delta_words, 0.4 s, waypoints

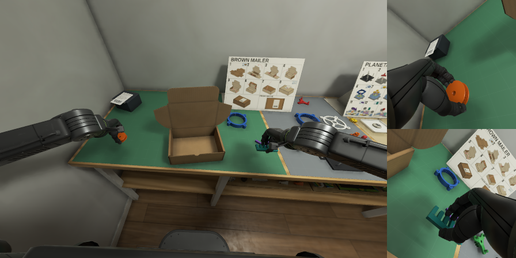R 289 424 303, 0 100 3, 2 -3 100, 23, tips 13 16 105, 18 51 105, 3 51 105, -11 51 102, -24 47 92. L -305 413 344, -1 100 5, 23 5 -97, 36, tips 13 -9 104, 18 -57 105, 3 -58 106, -10 -52 103, -23 -53 92. Base. Head 2 47. Camera 527, 0 73 68, 100 0 0

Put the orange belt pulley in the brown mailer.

R left 114 up 4 away 9 ccw 19 close 15t501520495i499488496m500493497r500498499l500499500 L right 28 up 7 near 12 tipaway 1 cw 20 close 15t501481498i499511497m500509497r500503499l501501500 B500500500
